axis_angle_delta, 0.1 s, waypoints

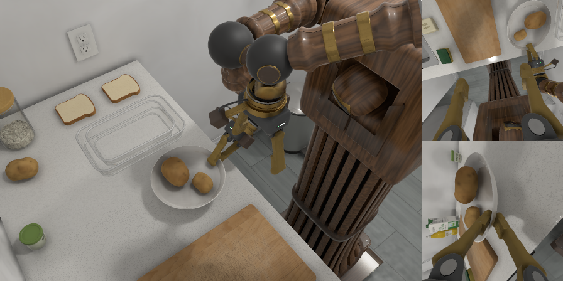R 394 -201 65, 81 2 -59, -59 -1 -81, 3. L 431 -10 360, 0 0 -100, 0 -100 0, 100. Camera 756 296 929, -36 -51 -78, -81 58 -1

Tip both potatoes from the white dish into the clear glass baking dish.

right position: 0.0 0.0 0.8; rotation: 0.07 -1.00 0.03 0.9; gripper: 0.0
left position: 0.0 0.0 0.0; rotation: -0.54 -0.84 -0.01 0.1
